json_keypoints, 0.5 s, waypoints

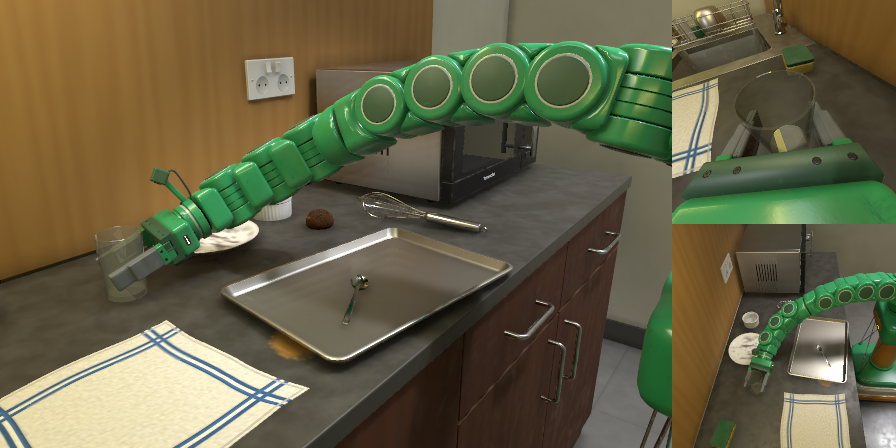R 806 553 44, 24 90 -36, 97 -25 0, 67. Camera 68 906 374, 61 -72 -33, -77 -64 -2
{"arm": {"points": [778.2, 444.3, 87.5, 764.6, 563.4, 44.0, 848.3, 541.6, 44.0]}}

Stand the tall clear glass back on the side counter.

{"arm": {"points": [777.7, 445.2, 86.4, 750.9, 567.7, 42.7, 860.8, 539.1, 42.6]}}
